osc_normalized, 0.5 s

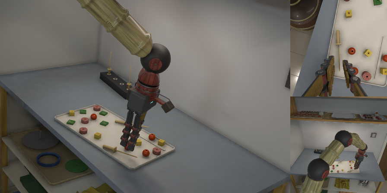R 628 -219 68, -9 14 -99, 82 57 0, 21. Base. Camera 134 -1196 691, 43 81 -40, 90 -42 12

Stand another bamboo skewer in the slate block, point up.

[0.004, 0.011, -0.167, 0.000, 0.000, 0.000, 0.82, 0.000, 0.000, 0.000]
